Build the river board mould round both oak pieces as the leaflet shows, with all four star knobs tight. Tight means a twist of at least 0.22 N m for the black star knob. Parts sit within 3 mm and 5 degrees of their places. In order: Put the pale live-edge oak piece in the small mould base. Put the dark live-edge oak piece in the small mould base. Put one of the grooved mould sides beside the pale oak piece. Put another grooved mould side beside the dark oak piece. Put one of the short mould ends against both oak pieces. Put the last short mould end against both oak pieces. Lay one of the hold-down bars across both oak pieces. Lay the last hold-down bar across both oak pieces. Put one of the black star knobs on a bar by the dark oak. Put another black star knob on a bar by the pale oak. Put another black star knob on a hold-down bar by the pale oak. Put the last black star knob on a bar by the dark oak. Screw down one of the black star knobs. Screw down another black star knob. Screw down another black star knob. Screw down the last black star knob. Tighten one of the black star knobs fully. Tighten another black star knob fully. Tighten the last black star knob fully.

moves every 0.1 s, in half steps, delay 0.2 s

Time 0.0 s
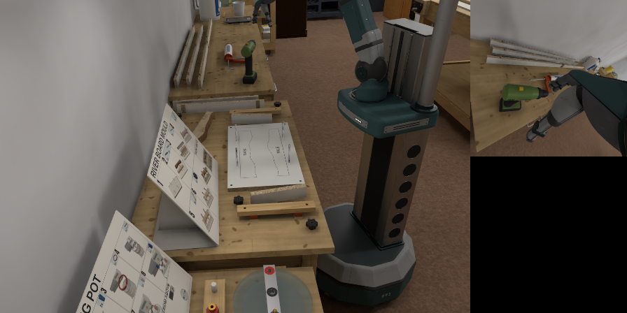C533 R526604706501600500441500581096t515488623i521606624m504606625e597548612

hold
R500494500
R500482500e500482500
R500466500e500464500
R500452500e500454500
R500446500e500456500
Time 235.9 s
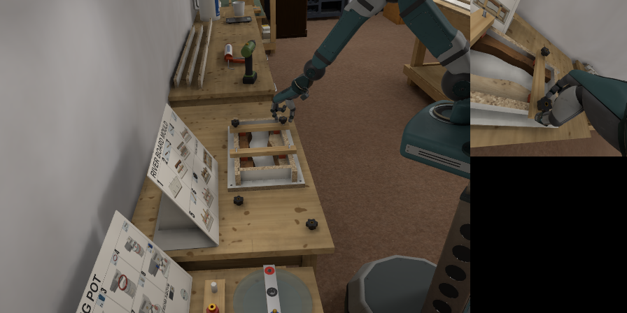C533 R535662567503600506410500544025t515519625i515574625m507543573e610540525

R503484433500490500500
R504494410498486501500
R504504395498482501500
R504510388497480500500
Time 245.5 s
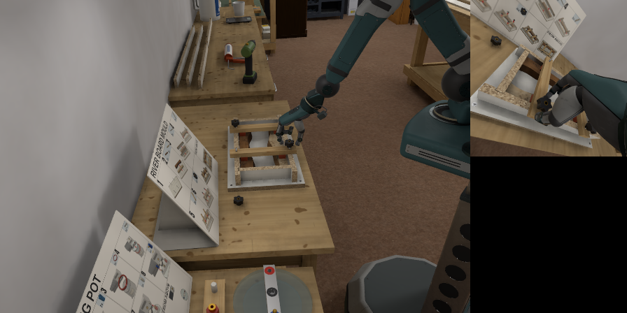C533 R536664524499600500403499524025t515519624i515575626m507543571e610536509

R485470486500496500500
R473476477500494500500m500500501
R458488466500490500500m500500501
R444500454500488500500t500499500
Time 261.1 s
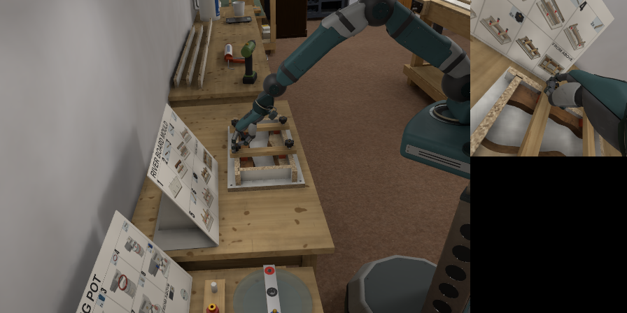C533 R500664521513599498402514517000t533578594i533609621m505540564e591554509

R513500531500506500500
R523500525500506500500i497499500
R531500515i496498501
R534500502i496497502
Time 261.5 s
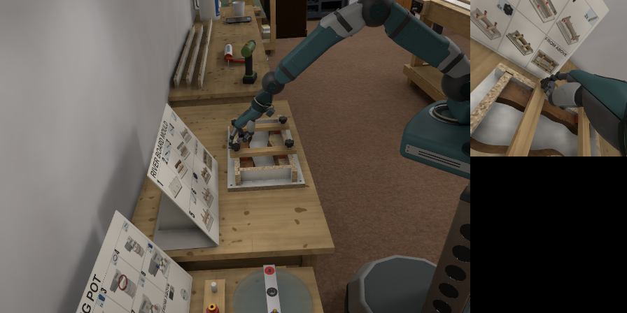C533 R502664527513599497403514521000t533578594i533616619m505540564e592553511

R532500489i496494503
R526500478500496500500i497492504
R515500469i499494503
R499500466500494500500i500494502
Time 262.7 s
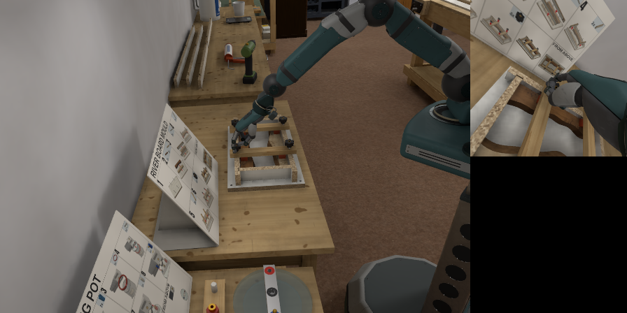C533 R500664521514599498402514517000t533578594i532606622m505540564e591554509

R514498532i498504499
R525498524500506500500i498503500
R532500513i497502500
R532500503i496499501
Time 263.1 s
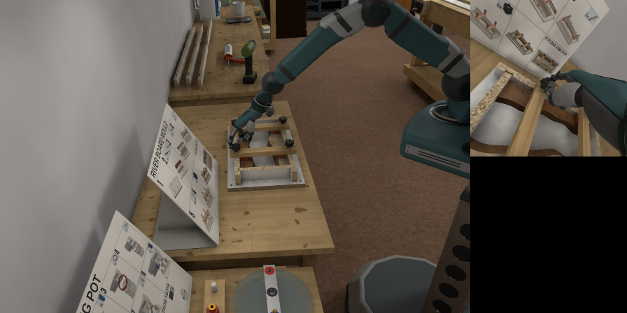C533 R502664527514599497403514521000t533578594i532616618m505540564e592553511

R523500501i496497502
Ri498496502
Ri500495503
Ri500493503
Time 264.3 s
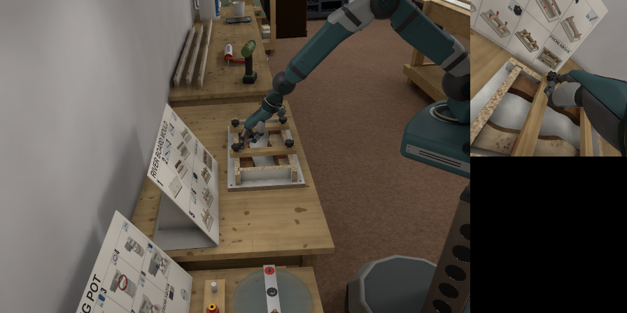C533 R508664522513599497403514519000t533578594i526603624m505540564e595549509

R463502497i504505498
R467502512i502506498
R475500523500502500500i501507498
R488500531500506500500i500508498
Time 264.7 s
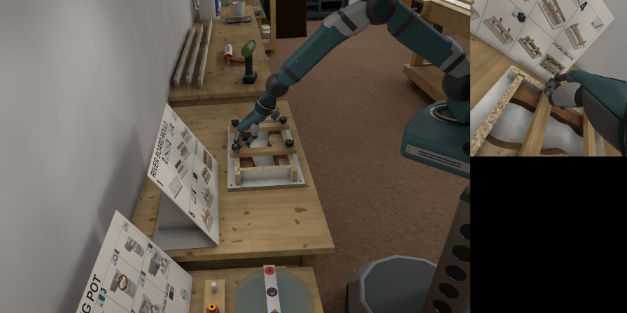C533 R501664520513599498402514517000t533578594i532601623m505540564e591553508

R499500536500508500500i498507498
R513500535500508500500i496505499
R523500528i495503500
R532498516500504500500i494500501
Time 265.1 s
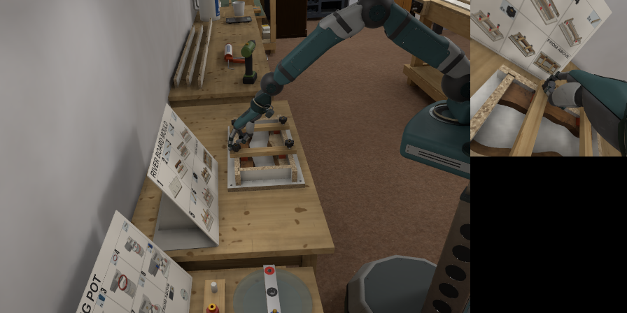C533 R501664526514599497403514520000t533578594i534613619m505540564e591554511

R535500504i495497502
R532500489500500500500i497496502
R525500479500498500500i499495502
R513500471500494500500i500494502
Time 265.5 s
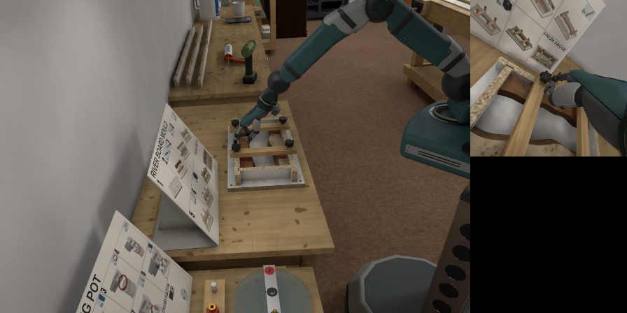C533 R507664527513599497403514522000t533578594i526616619m505540564e594550511

R501502467i501495502
R487502465502492499500i505495502
R473500467502492499500
R463502477i507502500
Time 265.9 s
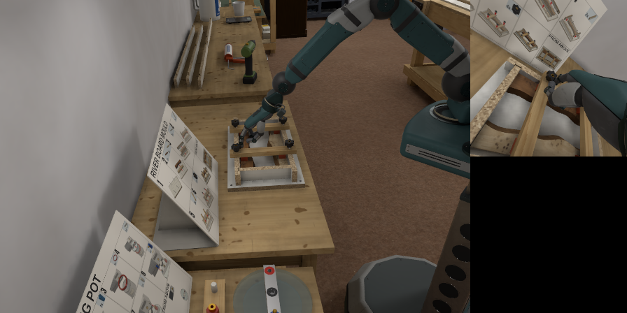C533 R508664522513599497403513519000t533578594i521605623m505540564e595549509

R460502492i506508498
R464502512i506511497
R472500526500504500500i503510496
R487500532500506500500i502508497
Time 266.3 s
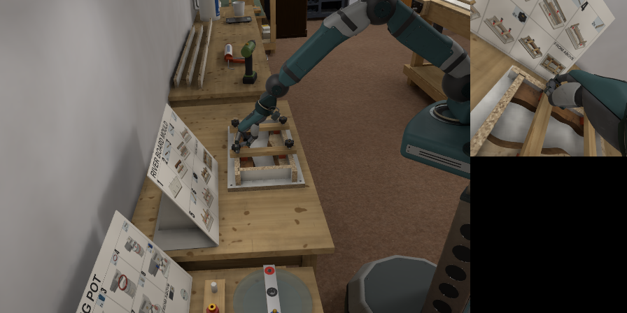C533 R502664520514599498402514516000t533578594i531604624m505540564e591553508

R499500536500506500500i501505498
R512498533500506500500i499502499
R523498525500506500500
R531500512i496497501
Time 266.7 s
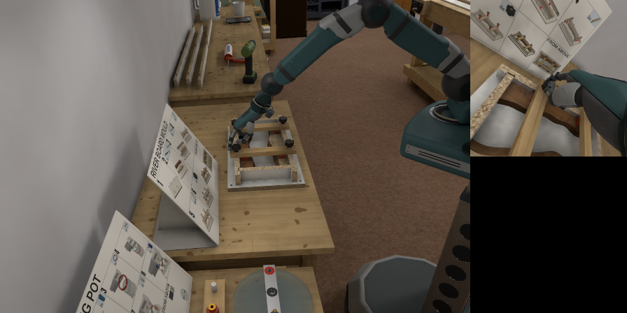C533 R501664526514599498403514520000t533578594i535615619m505540564e591554511

R536500501i496498501
R532500489i496496502
R526500478500498500500i497495502
R512500469500494500500i499494503
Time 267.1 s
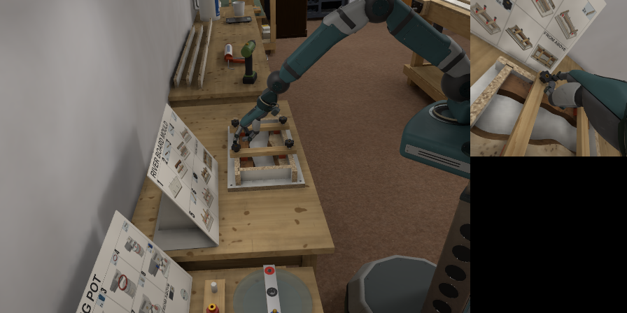C533 R507664527514599497403514522000t533578594i528617618m505540564e594551511

R498500464500492500500i501494503
R486500463500492500500i504494503
R474502465500492500500i506496502
R463502477i506500500
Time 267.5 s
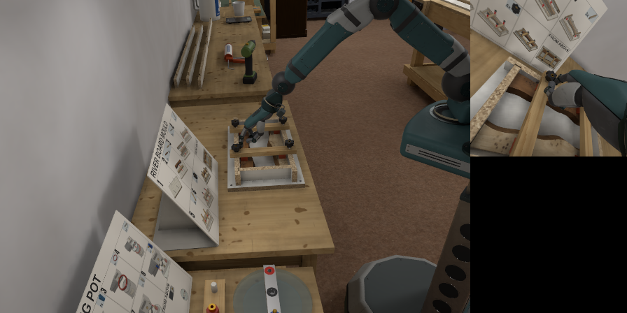C533 R508664523513599497403514519000t533578594i522605623m505540564e594550509

R460502492i506506498
R464502512500500500500i506510497
R473500525500502500500i503511497
R487500532500506500500i502509497
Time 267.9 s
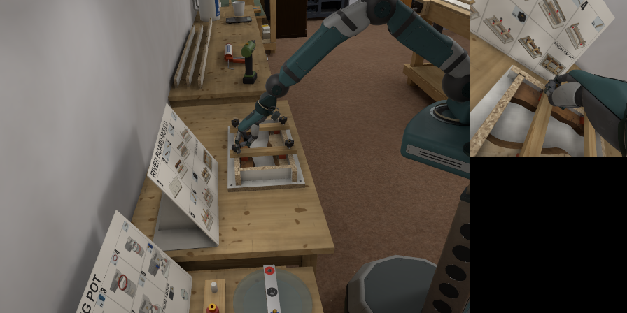C533 R502665520514599498402514517000t533578594i531601624m505540564e591553508

R498500538i498506498
R512500536500506500500i496505498
R524498532498508501500i493503499
R534498522i492500501
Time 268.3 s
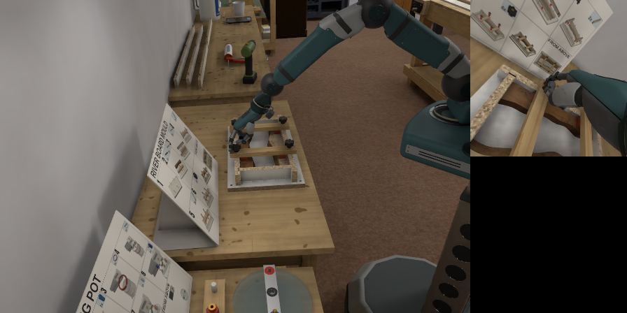C533 R500665525514599498403514519000t533578594i537614619m505540564e591554511

R538500512i492498501
R523500501i496497502
Ri498495502
R500500500i500497502
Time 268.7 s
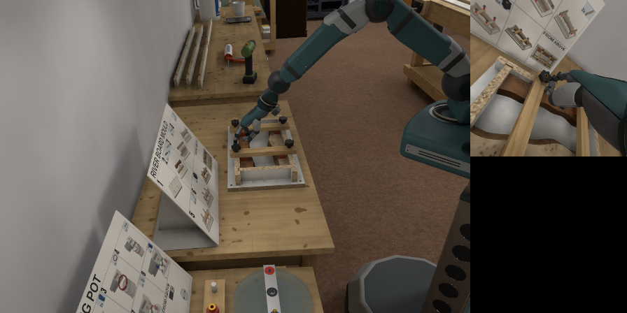C533 R507665528513599497403513522000t533578594i528616619m505540564e594551512

Ri501494502
R502498499i501496501
R509498488500498500500
R515500479500496500500
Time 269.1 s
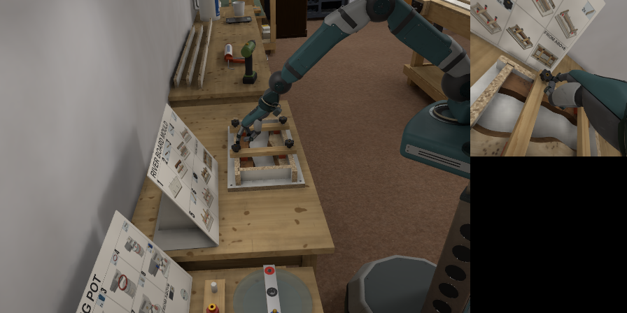C533 R507664527513599497403514522000t533578594i528610621m505540564e594551512

R511500472500494500500i502498501
R501500464500494500500i503498501
R487500462500492500500i507497502
R474500462502490499500i511496502
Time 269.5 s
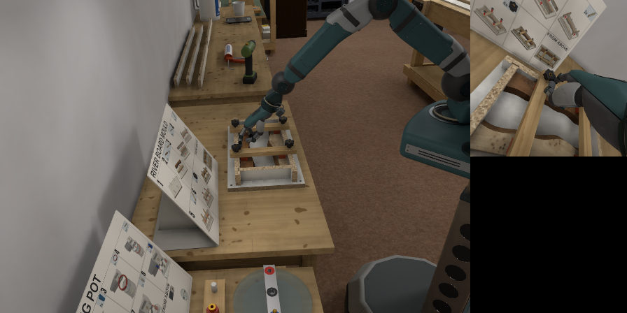C533 R509665525513599497403513521000t533578594i520612620m505540564e595549510

R467502465i515498501
R460504470i517501500
R458506476502492499500i519507498
R459506485502494499500i519506499
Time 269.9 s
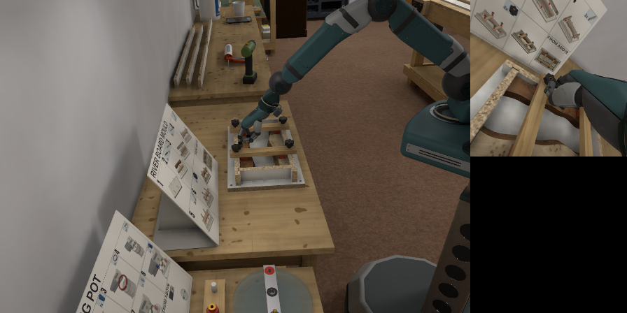C533 R505664524513599496403513521000t533578594i516597625m505540564e593552510

R467508492500496497500i521517495
R477508499502496496500i520523493
R493510500502498496500i519528492
R504508502500500497500i519530490
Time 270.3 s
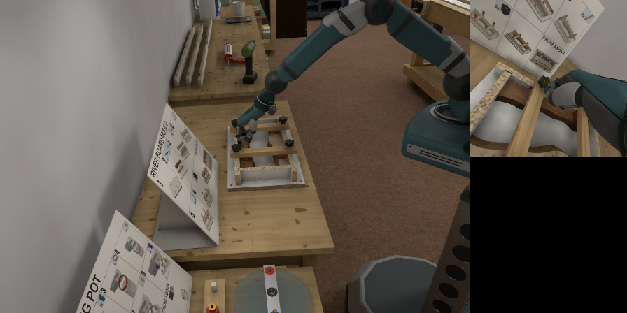C533 R502663528512599497403513522000t533578595i524586627m505540564e592554511

R513498501i515518492
R517486503502498499500i511510494
R511474504i506507495
R502470503500500500500i502502498
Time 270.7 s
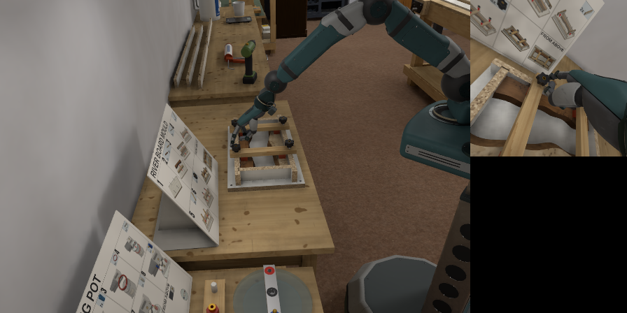C533 R504663529513599497404514523000t533578595i542619616m505540564e593552512

R500478500i493497503
Ri488494505
Ri488495504
Ri492495502
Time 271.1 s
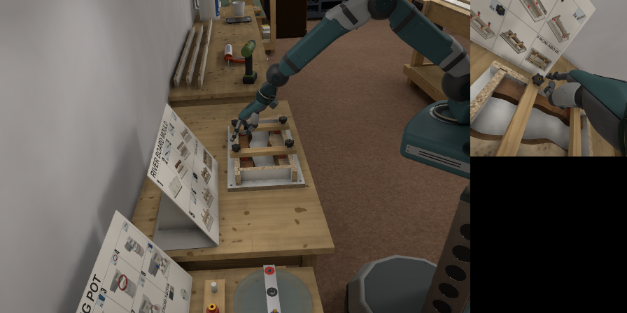C533 R505659530513599497404513523000t533578595i538615619m505540564e595550512

R499500498i495495501
R499500498i497496501
R506494498i499503498
R517482500i500506497
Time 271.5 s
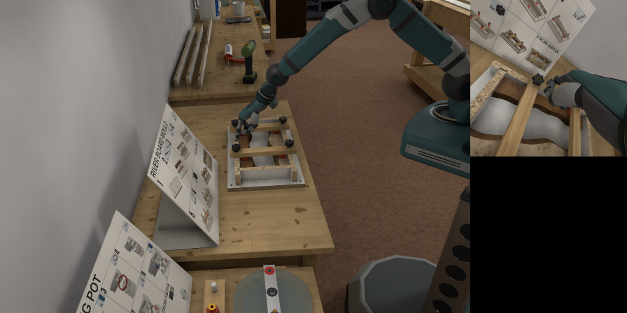C533 R504659530513599497404514523000t533578595i529604625m505540564e595550512

R542474499i501506497
R572476499500502500500i501505497
R595484497500504500500i501504497
R608492498499506498500i500504497
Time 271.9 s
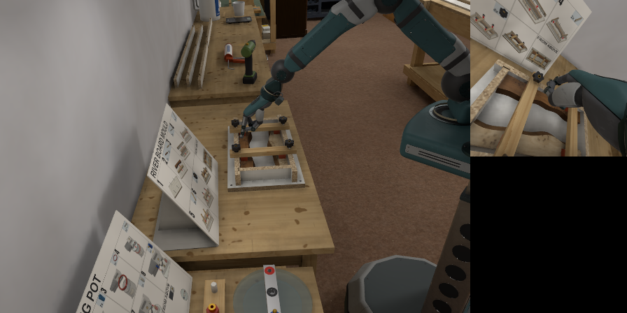C533 R513655529513599497404513524000t533578595i528605624m505540564e601543511

R610498498499506498500i500504497
R612502500499506498500i500504497
R607506501499506498500i501504497
R599514499499506498500i501504497
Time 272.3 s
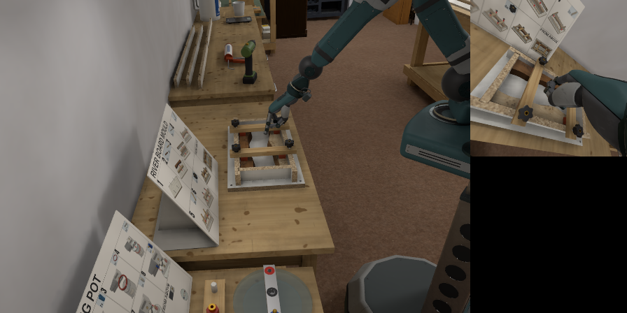C533 R536654529512599496405513528000t533578595i528606624m505540564e615533509

R580524501499506498500i501504497
R556530501499504498500i500504497
R533532501i500504497
R518536501499502498500i500504497
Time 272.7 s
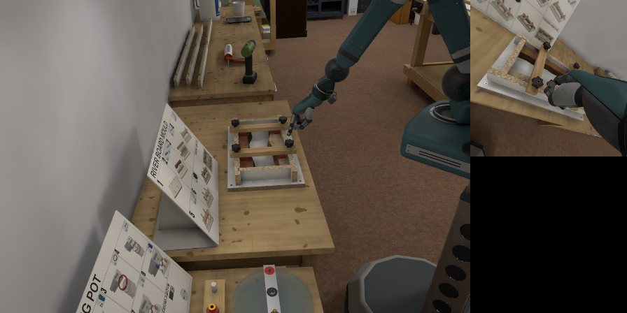C533 R553658528512599496406513532000t533578595i528606624m505540564e622529509

R510528503i501504497
R504514502i501504497
Ri501504497
R500500500i501504497
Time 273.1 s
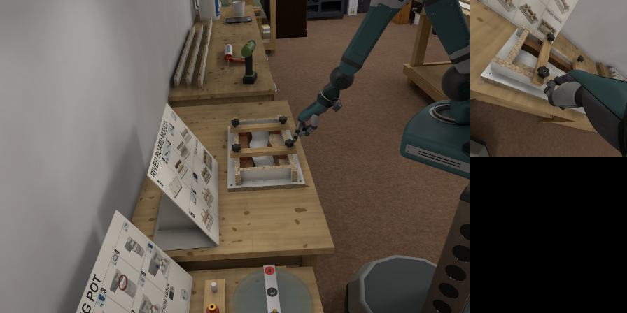C533 R556664528513599495407514533000t533578595i528606624m505540564e619531510

Ri500504497
R503500490500496500500i500504497
R509500471500492500500i500504497
R505500459500490500500i501504497
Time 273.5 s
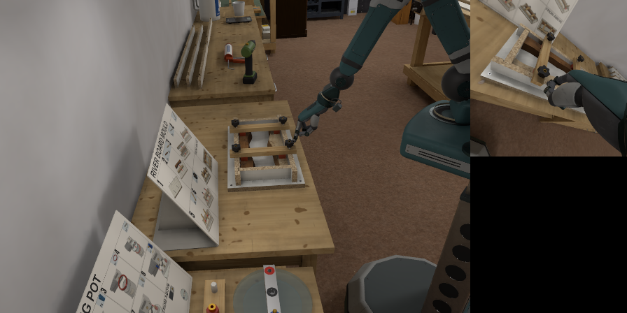C533 R556664528513599495406514532000t533578595i528606624m505540564e619531510

R493500460500490500500i501504497
R482500469500490500500i501504497
R477500475500492500500
R472500486i501505497
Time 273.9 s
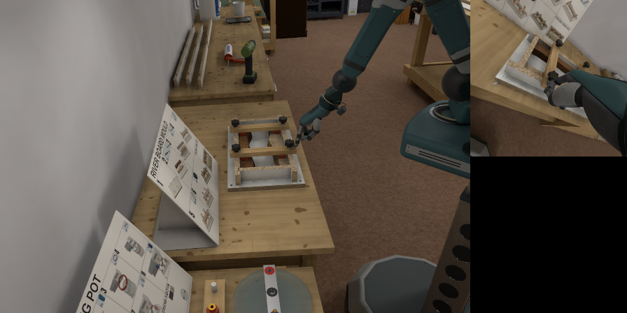C533 R555664520513599497404514525000t533578595i528605624m505540564e618531507

R465500496i501507496
R465500506i501509495
R471500519500502500500i500509494
R481498529500506500500i499510493
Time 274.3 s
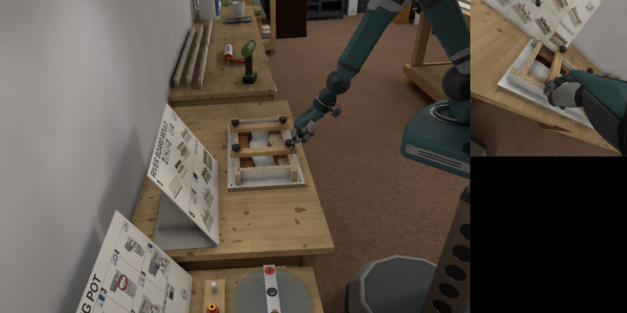C533 R549664519514599497404514523000t533578595i529603625m505540564e615533507

R492498536498510501500i498508493
R508500534498510501500i497505496
R523500528501508502500i497506496
R529500516i499501501
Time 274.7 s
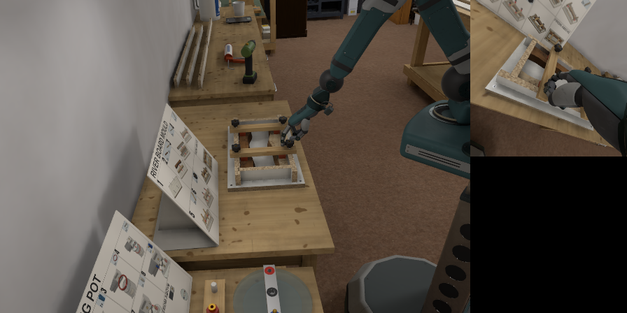C533 R547664524514599496405514527000t533578595i529613618m505540564e614533509

R534500505500504500500i500497502
R532502493499502498500i501492506
R527500483500498500500i501492505
R517500473500494500500i502490505
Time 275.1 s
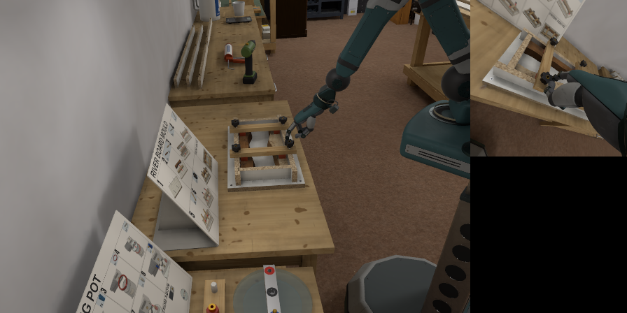C533 R553664526513599495406514530000t533578595i527617617m505540564e617532510

R507502465502490499500i503491504
R489502466502488499500i506495502
R476500471500490500500
R469500481499494498500i505500500
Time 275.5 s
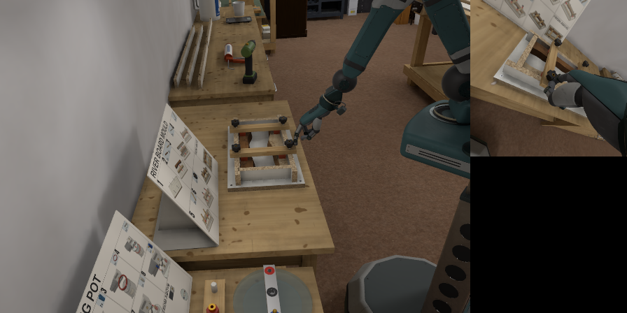C533 R555664521513599497404513526000t533578595i526604623m505540564e618531508

R462500493499496498500i503505498
R464502504500498500500i502507498
R470500517500502500500i501508497
R482500526500506500500i501507498
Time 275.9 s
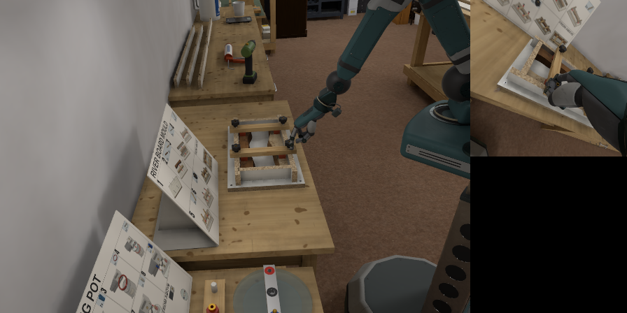C533 R549664519513599497404514523000t533578595i532604623m505540564e615533507

R494500532500508500500i497504499
R505500531500508500500i496503499
R519500526500508500500i495503499
R530500517500506500500
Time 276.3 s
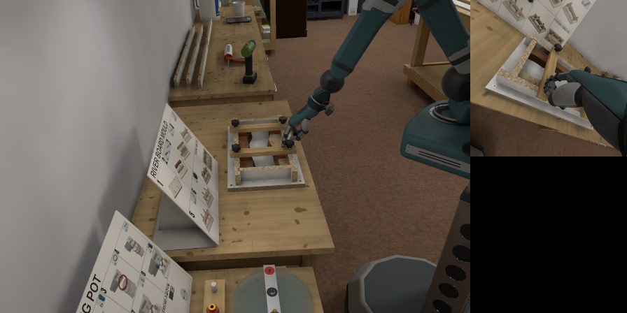C533 R547664524513599496405514527000t533578595i533613620m505540564e614533509

R535500507i496498501
R535502494
R530502483500498500500i499494503
R518500474500494500500i501494503
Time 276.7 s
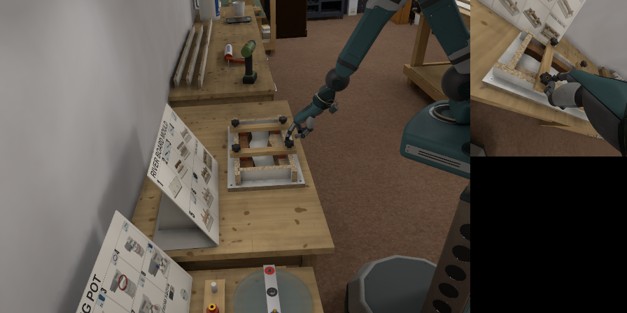C533 R553664526513599496406514530000t533578595i527618618m505540564e617532510

R505500466500492500500i503492503
R489500466500490500500i506491503
R475502466502490499500i508495501
R465502476502490499500i506499500
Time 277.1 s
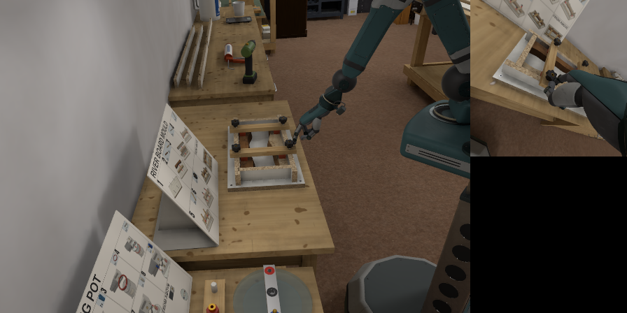C533 R556664522513599496405513527000t533578595i523605623m505540564e618531508

R461502491i505504498
R464502504499500498500i503507497
R470500517i501508497
R482500526500506500500i501508498
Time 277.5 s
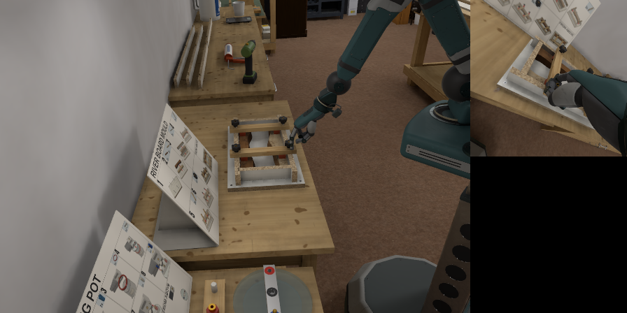C533 R549664519513599497404514523000t533578595i531602623m505540564e615533507

R494500532500508500500i498506498
R507500530500508500500
R519500526500508500500i496501500
R530500517i497500500
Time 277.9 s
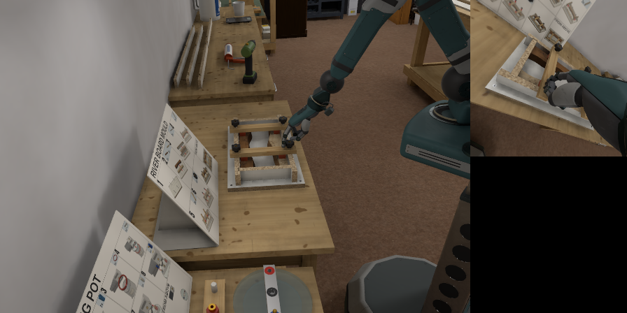C533 R547664524514599496405514527000t533578595i533612619m505540564e614534509

R535498507500504500500i496496502
R530500500500502500500i496494503
R518500497i498492504
R505500496i500492504
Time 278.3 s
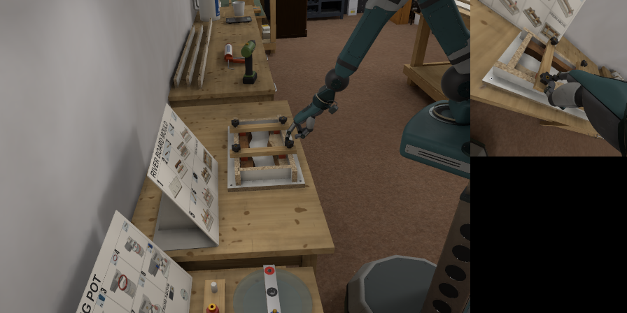C533 R553664526513599495406514530000t533578595i527616618m505540564e617532510

Ri501495502
Ri501495502
R506500491500498500500i502495502
R513500481500496500500
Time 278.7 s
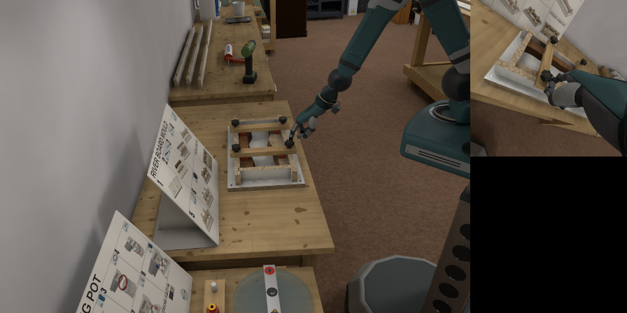C533 R554664526513599496406514530000t533578595i526611621m505540564e617532510

R513500473500494500500i503496501
R503500468500492500500i504498501
R489500468500490500500
R477500472500490500500i504502500
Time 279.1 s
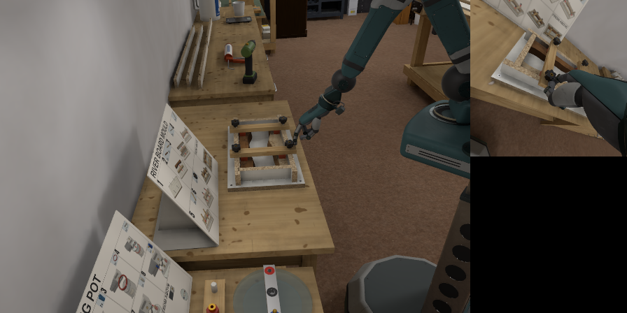C533 R556664522513599496405513528000t533578595i526605623m505540564e618531508

R470500483i503501499
R464500494500496500500
R465500506i501505498
R470500517500502500500i501507498
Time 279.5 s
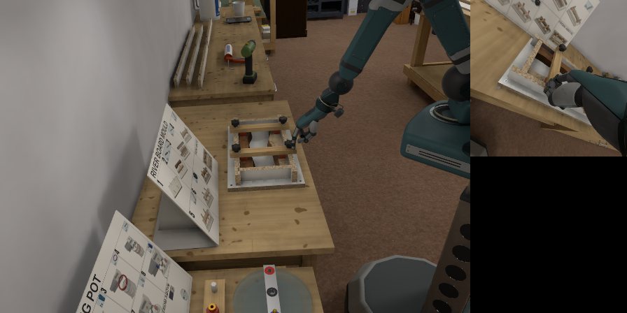C533 R551664519513599497404514523000t533578595i530601624m505540564e616532507

R482500526500506500500i500507498
R494500532500508500500i500507497
R507500532500510500500i499506497
R520500527500508500500i497504498
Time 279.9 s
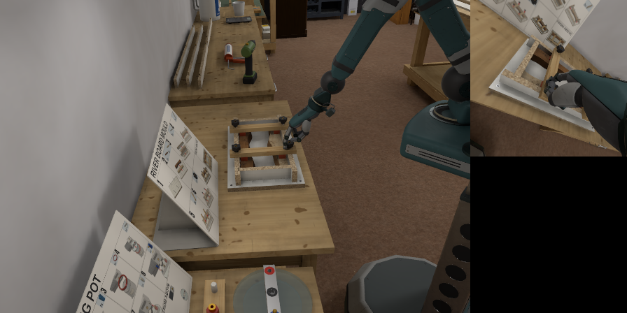C533 R547664522513599497404514525000t533578595i534610621m505540564e614534509

R529500519500506500500
R535498507i496501500
R535498494i495498501
R530500483500498500500i497495503
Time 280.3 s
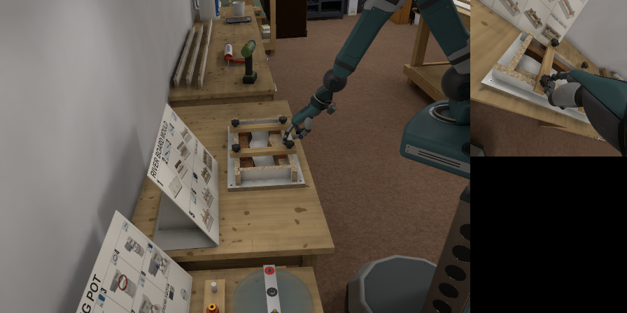C533 R551664526513599496405514529000t533578595i530619617m505540564e616532510

R517500473500494500500i499493504
R505500466500492500500i500492504
R491500464500490500500i506492504
R478502464500490500500i509492504
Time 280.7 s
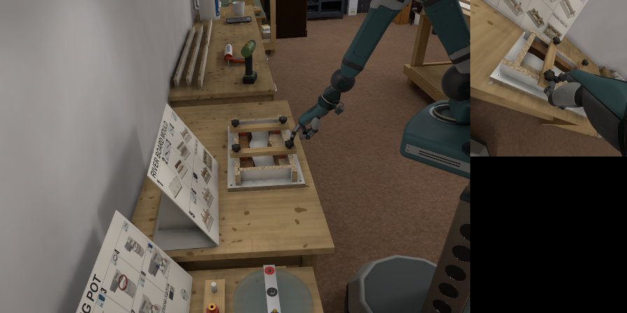C533 R556664523513599496405514528000t533578595i519615619m505540564e618531509

R466502471500490500500i511496502
R458502484i509501499
R460502502i506506498
R467502517500500500500i504508497
